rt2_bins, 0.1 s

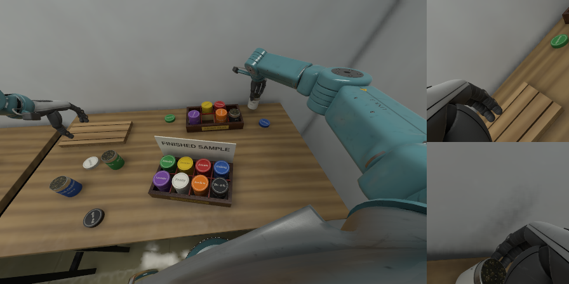R 663 -445 99, 0 0 -100, 50 -86 0, 44, tips 15 16 125, 21 76 126, 4 76 125. L 658 316 143, 0 0 -100, -92 38 0, 65, tips 15 -7 125, 22 -87 125, 4 -86 125. Base. Head -20 51. Camera 139 -26 516, 58 -21 -78, -35 -94 0

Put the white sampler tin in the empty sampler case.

0 128 128 128 128 128 128 175 128 128 128 129 129 128 128 128 128 128 128 128 128 128 128 83 128 128 128 128 128 128 128 128 128 128 128 128 128 128
